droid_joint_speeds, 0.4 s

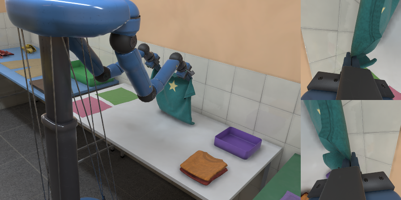R joints -9 28 91 -7 -74 -81, 730 -136 341, 71 -1 -70, 70 -1 71, 7. L joints -10 29 89 -7 -73 -82, 734 125 340, 71 -1 -71, -71 1 -71, 6. Torso joints 800. Base. Camera -753 -1111 953, 69 60 -40, 67 -74 5

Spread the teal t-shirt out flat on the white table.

[-0.04, -0.33, 0.25, -0.03, 0.07, 0.05, 0.94, -0.03, -0.33, 0.26, -0.03, 0.06, 0.04, 0.95, 0.000, 0.000, 0.000, 0.000]
